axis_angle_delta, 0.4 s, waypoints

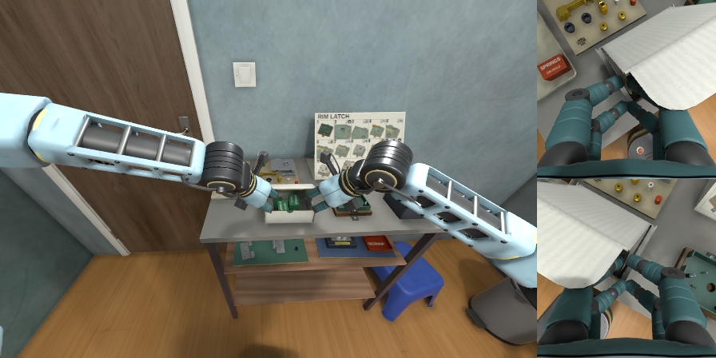R 512 -74 81, 44 36 -82, 63 -78 0, 0, tips 20 -8 131, 19 7 131, -19 5 130, -19 -6 130. L 493 67 82, 53 -23 -82, -40 -91 0, 0, tips 19 5 131, 19 -9 131, -19 -4 130, -19 7 130. Base. Camera 138 11 430, 79 10 -61, 13 -99 0

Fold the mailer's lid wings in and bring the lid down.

right position: -0.8 0.0 -0.2; rotation: -0.36 0.69 0.63 0.9; thumb: -0.1 1.0 -0.5; index: 0.0 -1.7 -0.9; middle: 0.0 -1.5 -0.8; ring: 0.0 1.4 -0.7
left position: -0.8 -0.2 -0.3; rotation: 0.13 0.73 -0.67 1.1; thumb: -0.1 -1.0 -0.5; index: 0.0 1.7 -0.8; middle: 0.0 1.5 -0.8; ring: 0.0 -1.4 -0.8
base: 0.0 0.0 0.0
